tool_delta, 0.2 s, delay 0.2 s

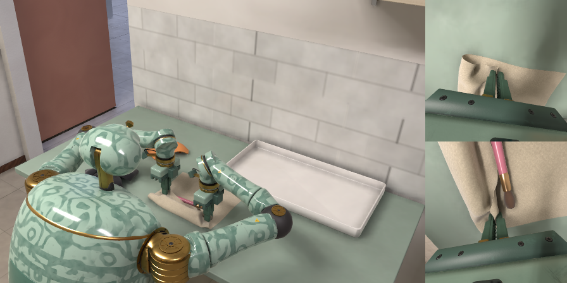R 10 957 1145, 0 100 0, 57 0 82, 4. L -147 957 1289, -1 100 0, 57 0 82, 6. Base. Camera 972, 1 50 87, 100 -2 0

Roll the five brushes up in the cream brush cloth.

R500501500500500500496 L500500500500500500495 B500500500
